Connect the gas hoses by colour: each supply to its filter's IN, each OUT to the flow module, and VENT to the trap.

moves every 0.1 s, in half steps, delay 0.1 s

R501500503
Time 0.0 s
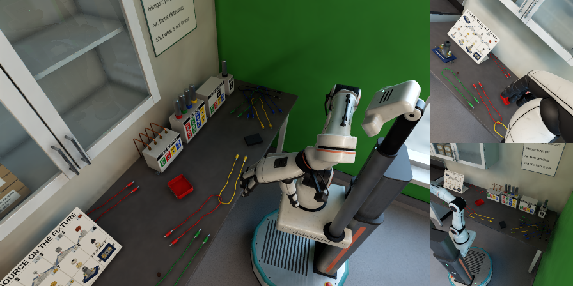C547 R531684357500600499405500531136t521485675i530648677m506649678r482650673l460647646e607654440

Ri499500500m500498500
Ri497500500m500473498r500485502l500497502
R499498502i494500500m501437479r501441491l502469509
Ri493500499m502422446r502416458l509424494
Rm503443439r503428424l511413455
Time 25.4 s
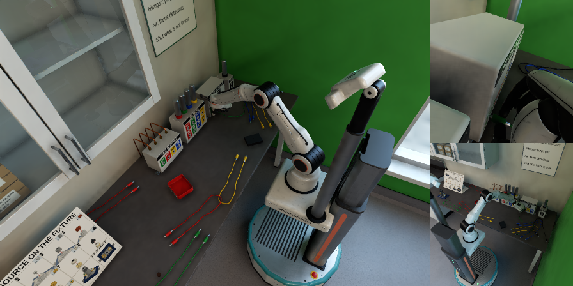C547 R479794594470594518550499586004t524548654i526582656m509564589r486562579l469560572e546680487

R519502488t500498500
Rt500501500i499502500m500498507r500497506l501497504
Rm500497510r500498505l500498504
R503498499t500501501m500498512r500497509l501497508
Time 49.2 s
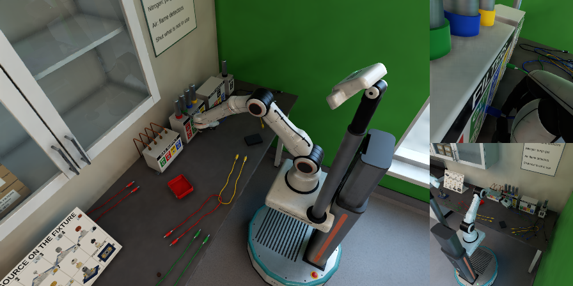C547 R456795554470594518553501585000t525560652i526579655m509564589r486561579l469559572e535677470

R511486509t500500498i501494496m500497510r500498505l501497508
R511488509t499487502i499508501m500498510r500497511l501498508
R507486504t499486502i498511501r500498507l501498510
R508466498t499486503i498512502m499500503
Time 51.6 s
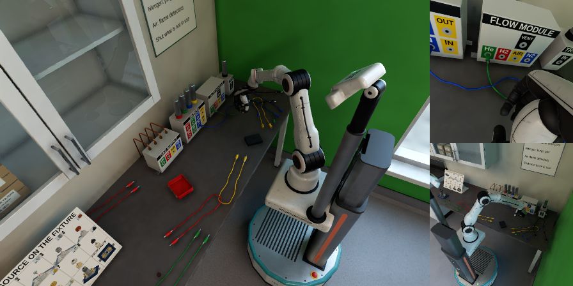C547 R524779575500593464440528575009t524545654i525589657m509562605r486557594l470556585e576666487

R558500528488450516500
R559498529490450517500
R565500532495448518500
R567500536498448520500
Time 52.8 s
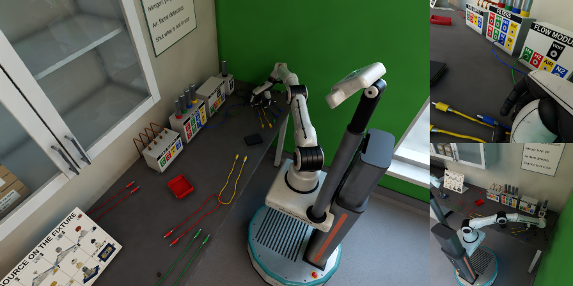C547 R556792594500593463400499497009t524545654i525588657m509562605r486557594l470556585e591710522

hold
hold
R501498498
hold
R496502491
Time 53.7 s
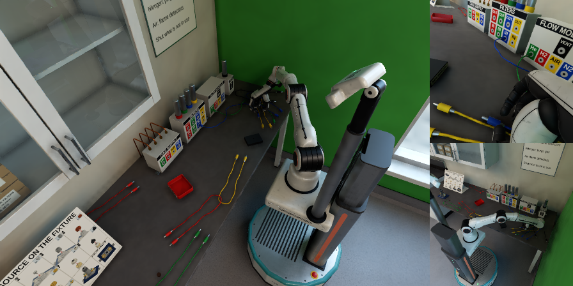C547 R553796590501593463400500496009t524545654i525589657m509562605r486557594l470556585e589708521

R493532492
R499522497
R502512497
hold
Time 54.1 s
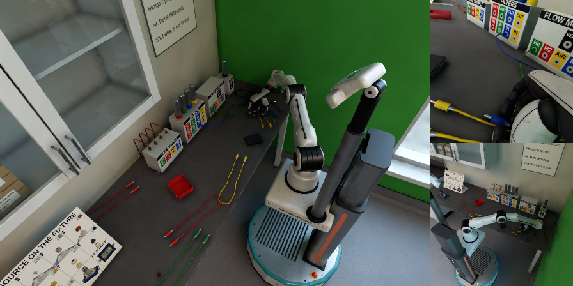C547 R552802589501593463400500497008t525545654i525588656m509562605r486557594l470556585e588708521

hold
R502504497t500504501i501496501
hold
Ri500495500
Rt499503500i500495500
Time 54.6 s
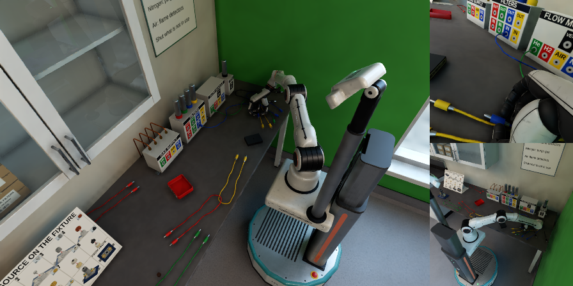C547 R552802589501593463400500497003t525548655i526584657m509562606r486557594l470556585e589708521

Ri500495500
Rt499503500i500500501
Rt499504500i500501500
hold
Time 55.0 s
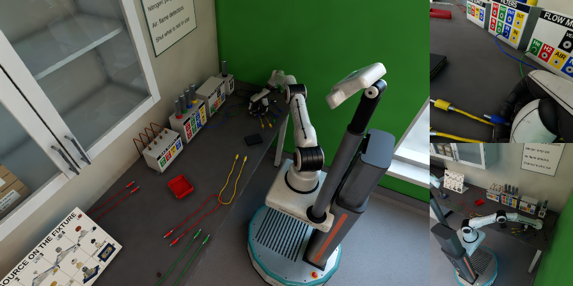C547 R552802589501593463400500498002t525549655i526583657m509562606r486557594l470556585e589708521

Rt499504500
Rt499504500
Rt499504500
Rt499504500
Rt501510495i502489495m500500498r500500498l500500499
Rt502523488i504477487m500499495r500500496l500500496
Rt504533479i507468478r500500496l501500496
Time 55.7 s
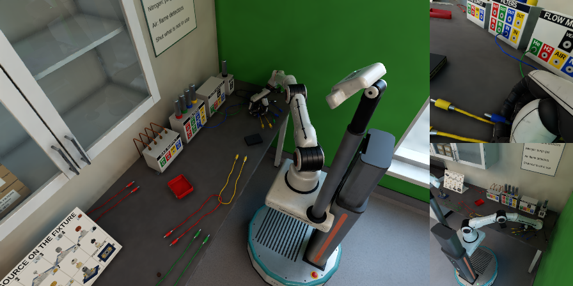C547 R552802589501593463400500498000t525551655i526583656m509562605r486557594l470556584e589708521

Rm500500495r500500496l501501496
Ri504471481m500500495r500500496l501501496
Rr500500496
Rt505533479m500500496r500501496l500501497
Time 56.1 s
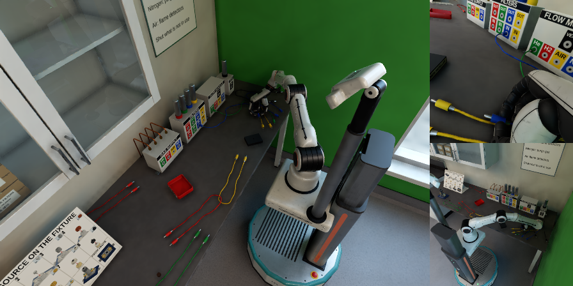C547 R552802589501593463400500498000t525552654i527580654m509562598r486557587l470557579e589708521

Rm500500496r499501496l500501497
hold
Rt505533479i506471481m500500496r499501496l500501497
hold
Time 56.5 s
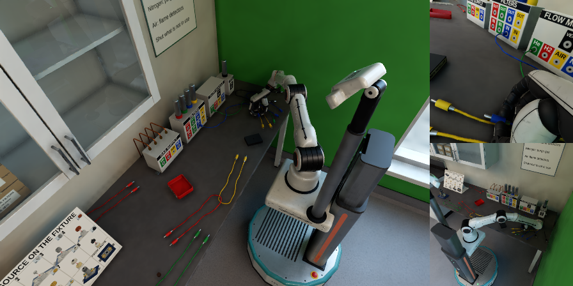C547 R552802589501593463400500498000t525552654i527580655m509561593r486558583l470558575e589708521

Rm500501497l500501498
R499504497m500502498r500502498l500501498
R499492497
R499466497
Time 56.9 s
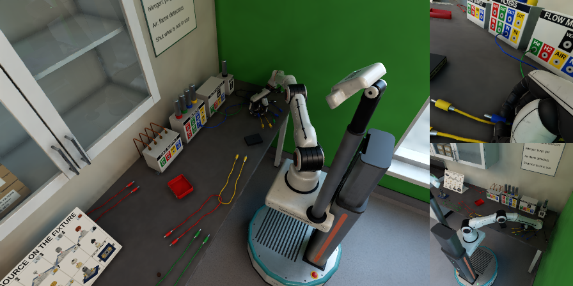C547 R552802589501593463400500497000t524552654i526580655m509563590r486560580l469559572e589708521

R493436492500502500500t505533479m500501499r500502499
R483418481500508496500i506471482
R463426463498518487500t505530482i506474484
R442454444495528481500t506533479i506471481
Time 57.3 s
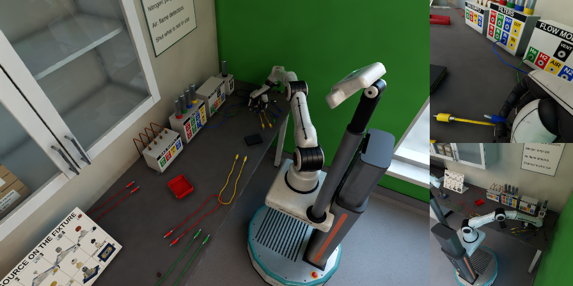C547 R550791587501593463400501500000t524553655i526580655m509564589r486561579l469559572e588699518

R427478431494536478500t507534478i507469480
R424490427494540478500
R423492424495544481500
R423492424499546481500i507469479
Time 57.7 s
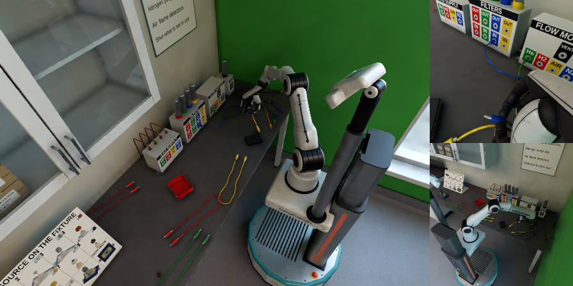C547 R534785571506590457406520529000t524553655i526580655m509564589r486562579l469559572e579676500

R427492426504548481500
R429492427507548483500
R435492433511546485500
R446492442512542484500
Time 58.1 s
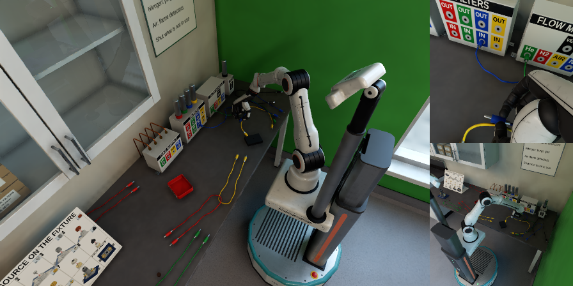C547 R517784555502590457426530561000t524553655i526580655m509564589r486562579l469559572e575663481

R452494447511538485500
R454494455511534488500
R457494457510532490500
R459494458509530492500
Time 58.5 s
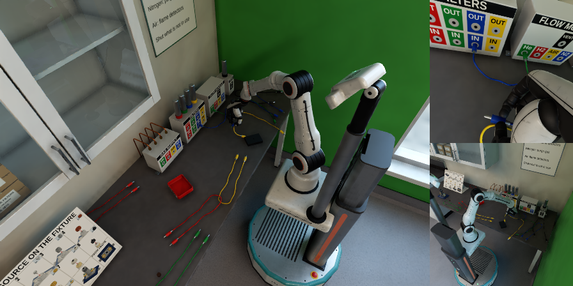C547 R508783546500593463447531579000t524553655i526580655m509564589r486562579l469559572e573658471

R459494458508528493500
R456494456508530493500
R456496456509530496500
R454496455511530497500
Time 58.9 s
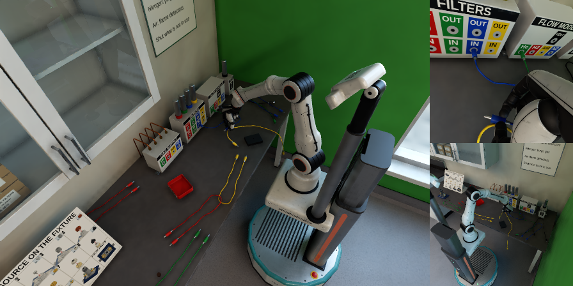C547 R498782537498595470468528591000t524553655i526580655m509564589r486562579l469559572e571655462

R452494454510530499500
R451494453512530500500
R450496451513532501500
R442496444516534504500
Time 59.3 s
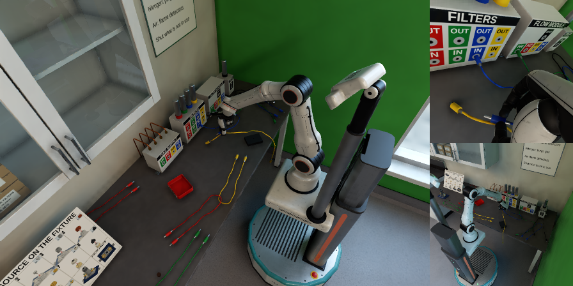C547 R486781526492598480493519598000t524553655i526580655m509564589r486562579l469559572e567655455

R436496438517536507500
R429494430515538511500
R425494425514540512500
R422498423514540515500
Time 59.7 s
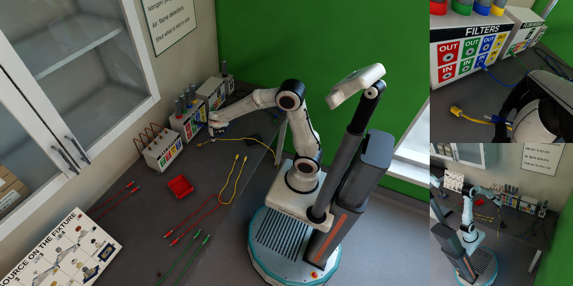C547 R471780513482598496520508598000t524553655i526580655m509564589r486562579l469559572e558657450

R420500427515538518500
R416508438513534517500
R409518458511528513500
R409532490507518508500
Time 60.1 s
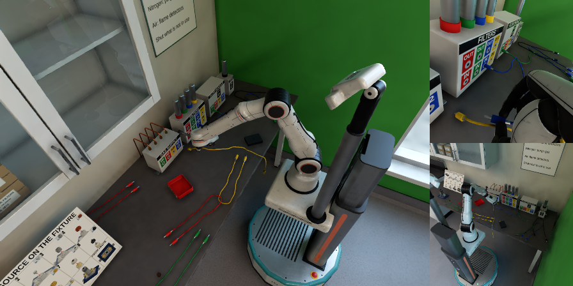C547 R454780500473596512543501590000t524553655i526580656m509564589r486562579l469559572e546662446

R414542522502508504500
R432534539
R447522537
R470506524
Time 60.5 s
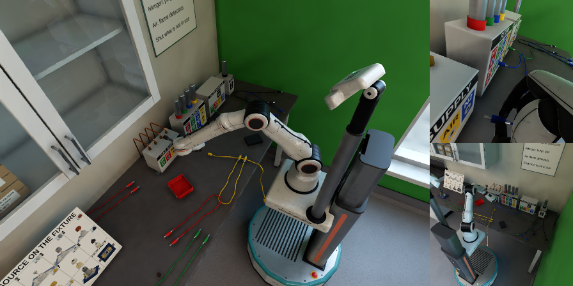C547 R434789503472594518551499586000t524553655i526580656m509564589r486562579l469559572e527679448

R491500511
Rt506534478
Rt506530482i506473483m500500499r499500499
R502498501501500503500t505527485i505476486m500501497r499501497l500501498
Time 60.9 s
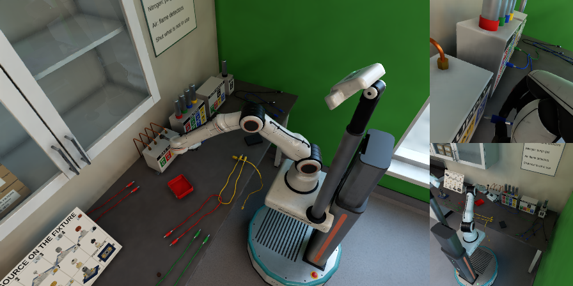C547 R431789505471594517551499586000t524553655i526580656m509564589r486562579l469559572e526680448

R502498501t504523488i504480489m500501496
Rt503519490i503483491m500501498r500502498
Rt503517491i503485492m500500501r500501500l501500500
Rm500499502r500500501l501500501
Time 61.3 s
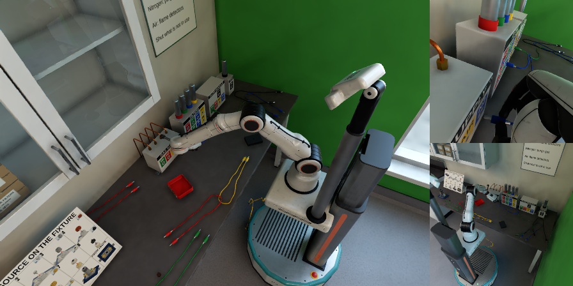C547 R431789505470594518551500586000t523552655i526580656m509565585r485562577l468560570e526679448

hold
R502496501500504500500
R499496502502508501500m500500502r500499501l501499501
R499496502501512503500
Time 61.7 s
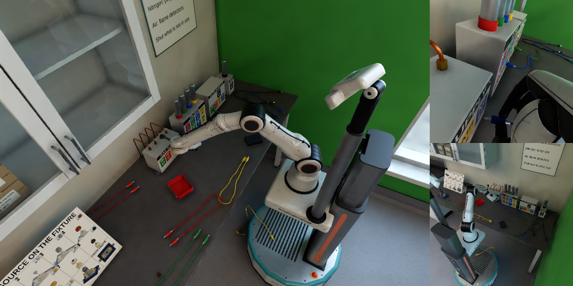C547 R431789505470594518552500586000t523552655i526580656m509564587r486562578l468560571e526679448

R499496502501512503500
R499494502501508503500
R502496501
hold
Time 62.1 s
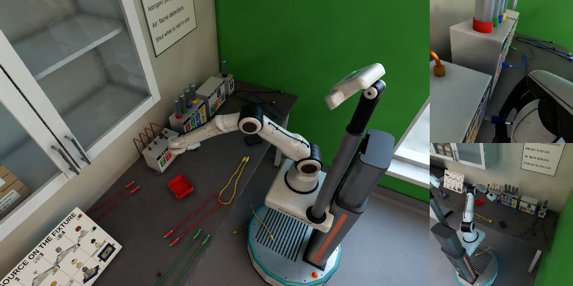C547 R430789505470593521558500581000t523552655i526580656m509564589r486561579l469559571e524681448

hold
hold
hold
hold
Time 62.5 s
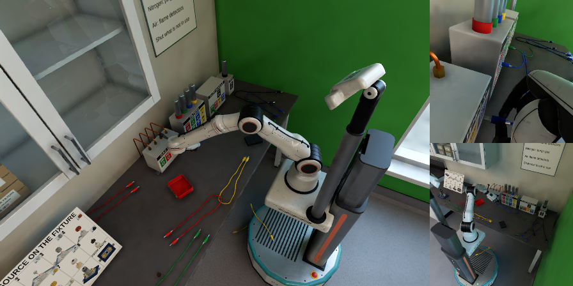C547 R430789505470593521558500581000t523552655i526580656m509564589r486561579l469559571e524681448

hold
hold
R502498501
R501498503
R500498504
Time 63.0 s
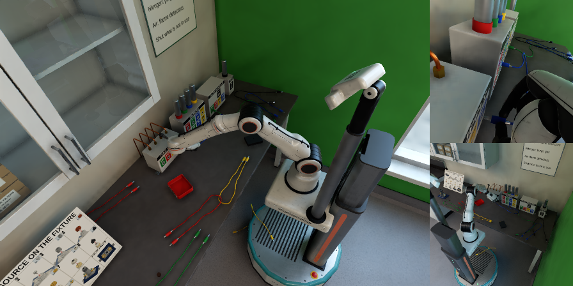C547 R430789506470593521558500581000t523552655i526580656m509564589r486561579l469559571e524682448

R497498505
R497498505
R494500506
R494498506
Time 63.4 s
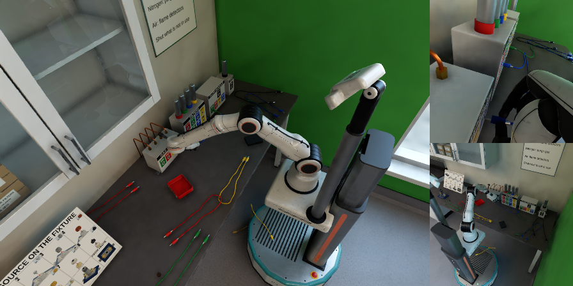C547 R429789506470593521558500581000t523552655i526580656m509564589r486561579l469559571e523682449

R494498506
R493498505t505519490i503483491
R492498507t506523488i504480489
R492496507t507526485i505477486
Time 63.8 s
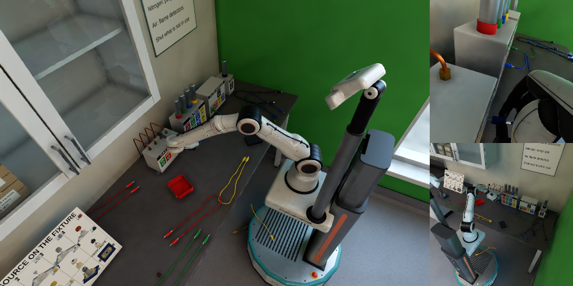C547 R428789507470593521558500581000t522553655i526581656m509564589r486561579l469559571e522684449

R492496507t508529483i506474484
R495498504t508532480i506472481
Rt509534478i507469479
hold
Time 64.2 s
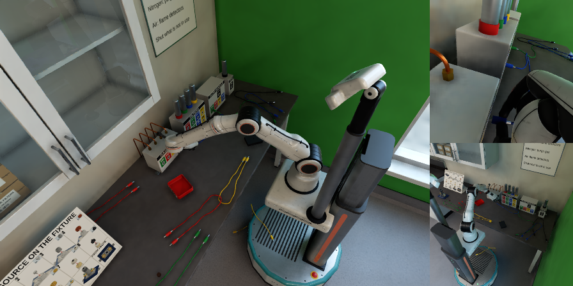C547 R427789508470593521558500581000t521553655i526580656m509564589r486561579l469559571e522684449

R500496504
R510496499
R518498492
R518498492
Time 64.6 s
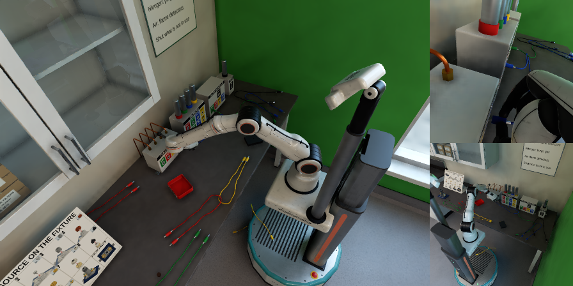C547 R428789507470593521558500582000t522553655i526580656m509564589r486561579l469559571e523683449

hold
hold
Rt508533479i506471480
Rt507529482i505474483m500500498r499501498l500501499
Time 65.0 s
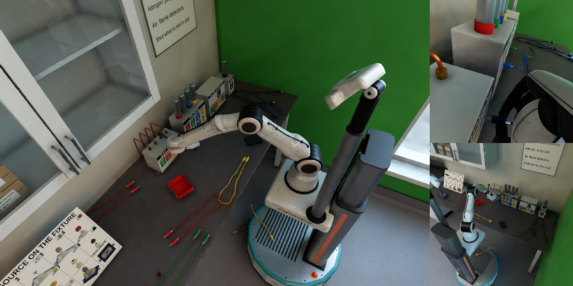C547 R429789506470593521558500581000t523553655i526580656m509564589r486561579l469559571e523682449

Rt507525486i505478487m500501496r499501497l500501498
R503498499499500497500t506521488i503481489
R505498498498500496500t505517491i502485492m500500499r500501499
R503498499498500496500i503485492m500499502r500501501l501500501
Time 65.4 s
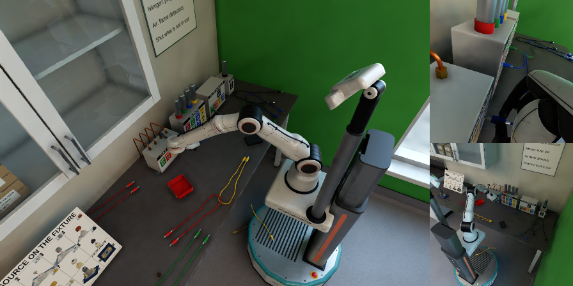C547 R430789506471593521558500581000t523552655i526580656m509565585r485562577l468561570e523683449

R498496503
R495498504m500500502r500500502l501499502
R494498506
R494498506t505519490i503483491m500500501r500499501
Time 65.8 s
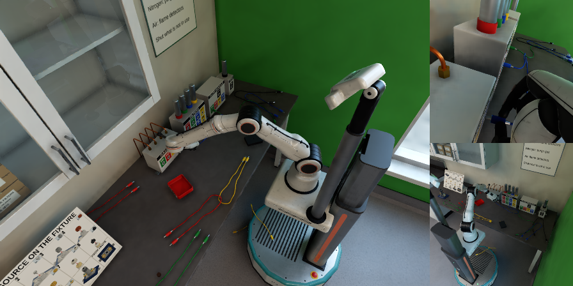C547 R429789507473594520558500582000t524552655i527580656m509565588r486562578l468560571e522684449

R493498508t506523488i504480489
R492498507t506526485i503477485
R489498507t507529483i503474483
R492498507t508532480i506472481
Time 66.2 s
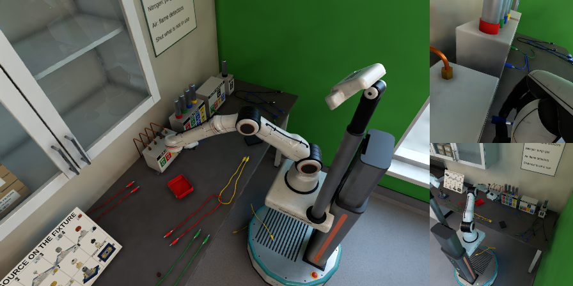C547 R428789507473594520558500581000t522553655i526580656m509564588r486561579l468560572e522685450

Rt509534478i507469478
hold
Rt509534478
hold
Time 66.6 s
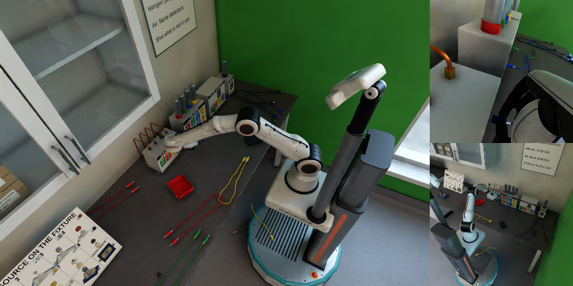C547 R427789507473594520558500581000t522553655i526580656m509564588r486561579l468560572e521685450

R502496504
R511496497
R517498494
R517498494
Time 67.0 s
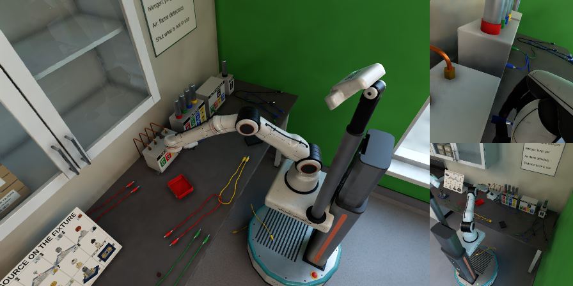C547 R428789507472594520558500582000t523553655i526580656m509564588r486561579l468560572e522684449

hold
hold
hold
hold
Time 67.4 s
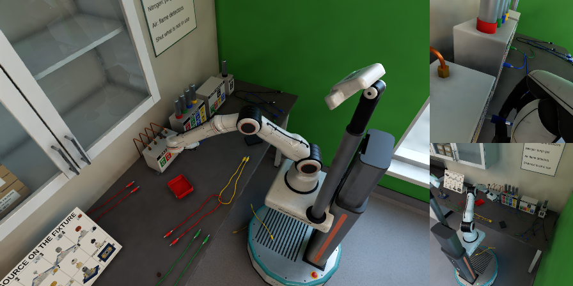C547 R429789506472594520558500582000t523553655i526580656m509564588r486561579l468560572e523683449

hold
R504498500
R505500496502502504500
R502500497t508533479i507470479
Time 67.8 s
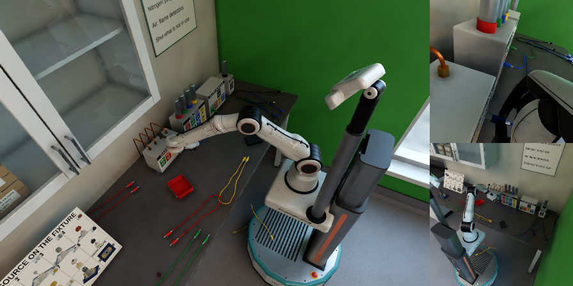C547 R430789506472594520558500581000t524553655i526580656m509564588r486561579l468560572e523683449

R497498501501500503500t506530482i506473482m500500499r500501499
R494496506t506526485i505476485m500501498r499502498l500501499
R494498506t505522488i504480488m500501497r499501497l500501498
R494498506t505520489i504482489m500500499r500501498l500501499
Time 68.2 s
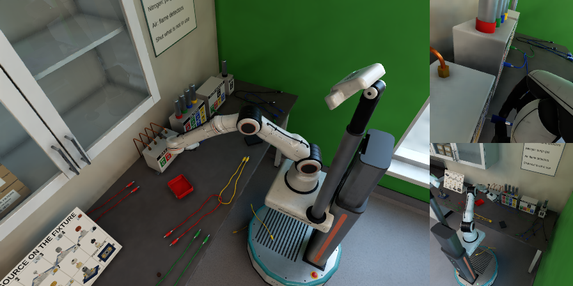C547 R428789506471593521558500581000t524553655i526580656m509565587r485562578l468560571e522684449

R493498508t505523487i504479487m500499501r500499500l501500500
R492498509t506527485i505476485m500499502r500500501l501499501
R491498508t507530482i506473482r500499502l501499502
Rt508533479i507470479m500500501
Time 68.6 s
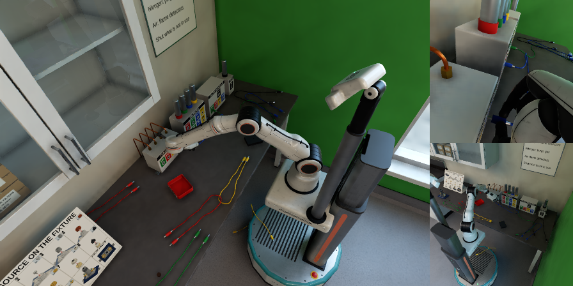C547 R427789507471593521558500581000t523553655i526580656m509564587r486562578l468560570e522684449

Rt508534478i507469477m500500501
R497498505
Ri507469478l501500500
hold
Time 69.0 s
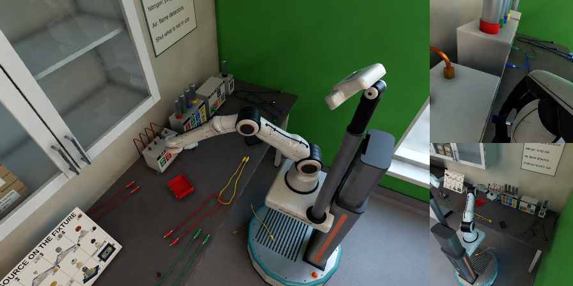C547 R427789507471593521558500581000t523553655i526580656m509564588r486561579l468560572e522685449

R504498500
R515498495
R517498494
hold
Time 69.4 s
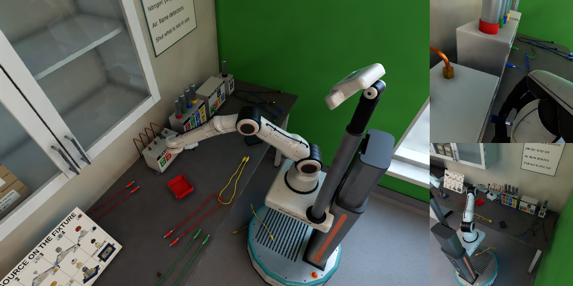C547 R427789507470593521558500582000t524553655i526580656m509564588r486561579l468560572e522684449

hold
hold
hold
hold
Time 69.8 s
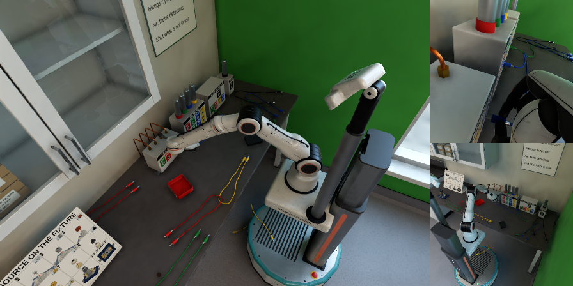C547 R429789506471593521558500581000t524553655i526580656m509564588r486561579l468560572e523683449

hold
hold
hold
R504498500499500497500
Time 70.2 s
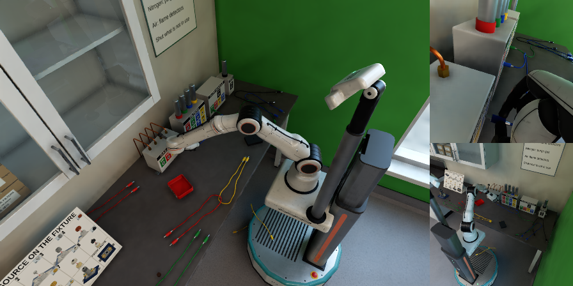C547 R429789506471593521558500581000t524553655i526580656m509564588r486561579l468560572e523683449

R506496497494500494500
R505496498494500494500
R501498503t507531480i507471479
R495498504t506528484i506474483m500501498r499501498l500501499
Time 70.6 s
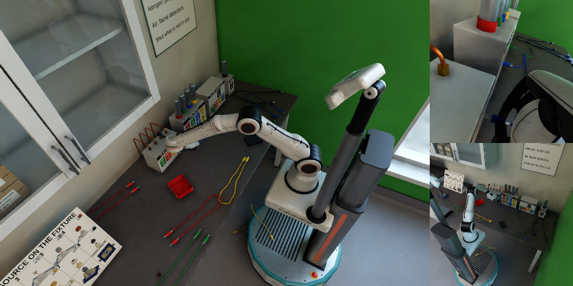C547 R429789506474595518558500582000t524553655i526580656m509564588r486561579l468560572e522684449

R493498505t505524487i505477486m500501496r499501497l500501498
R492498507t504520490i504481489m500501497
R489498507502500501500t505522488i504479487m500499500r500501499l501500500
R486496508t506525486i505476484m500499502r500500501l501499501
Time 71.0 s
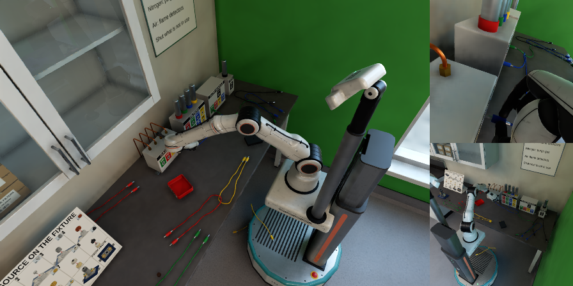C547 R429789506474595519559500581000t523553655i526581656m509565585r485562577l468561570e522685449

R503498499t506529482i506472482m500499503l501499502
Rr500499501
R505498498498500499500r500500501
hold
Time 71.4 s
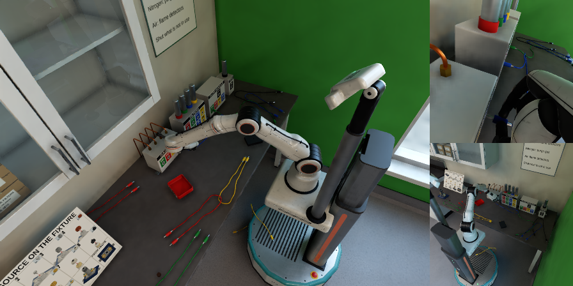C547 R429789506474595519558500581000t523553654i526580657m509564588r485561579l468560572e522684449

hold
hold
R506496497t505525485i505476484r500500499
R510496494t505521488i504479487m500501498r500501498l500501499
R509498496t504518491i503483490
